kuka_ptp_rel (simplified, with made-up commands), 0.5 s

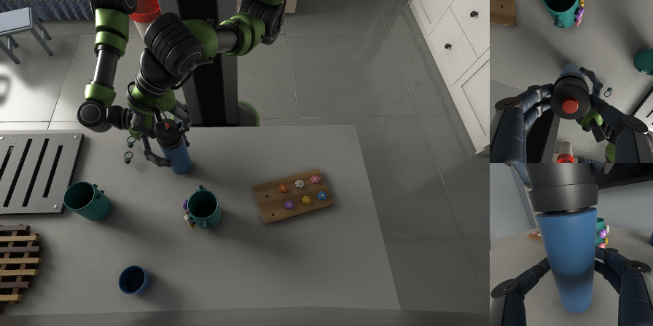R joints 9 -14 85 80 -96 -14, 420 -46 841, 63 75 -17, 76 -64 0, 54, tips 0 -35 145, 12 36 146, -12 36 146. L joints -32 5 117 25 -90 145, 423 -46 950, 0 1 -100, 27 -96 -1, 46, tips 0 32 145, 12 -32 146, -12 -32 146. Torso joints 658. Base. Camera 789 123 1501, -45 2 -89, 2 100 2

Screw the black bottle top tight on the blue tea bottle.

R: PTP_REL {A1 -0.01, A2 -0.10, A3 0.12, A4 0.00, A5 0.01, A6 -0.01}
R: GRIP(39.1)
R: SET_index({index_x 0.0, index_y -0.6, index_z -1.3})
R: SET_middle({middle_x 0.0, middle_y 0.5, middle_z -1.2})
L: PTP_REL {A1 1.78, A2 5.35, A3 -7.00, A4 12.76, A5 -17.60, A6 -25.88}
L: GRIP(46.5)
L: SET_thumb({thumb_x 0.0, thumb_y 17.4, thumb_z 4.0})
L: SET_index({index_x 0.0, index_y -14.6, index_z 2.7})
L: SET_middle({middle_x 0.0, middle_y -14.4, middle_z 2.5})
